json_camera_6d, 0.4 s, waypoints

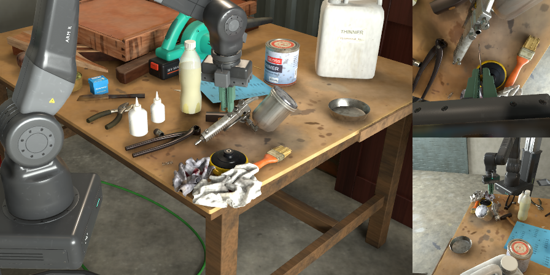R 51 -78 1319, 4 80 60, 94 17 -30, 5. Camera 718, 0 -87 -50
{"arm": {"position": [0.051, -0.078, 1.319], "rotation": [0.339, -0.573, 0.746, 0.940, 0.171, -0.295], "gripper": 0.005}}

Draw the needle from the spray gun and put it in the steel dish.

{"arm": {"position": [0.062, -0.094, 1.317], "rotation": [0.385, -0.575, 0.722, 0.921, 0.185, -0.343], "gripper": 0.000}}
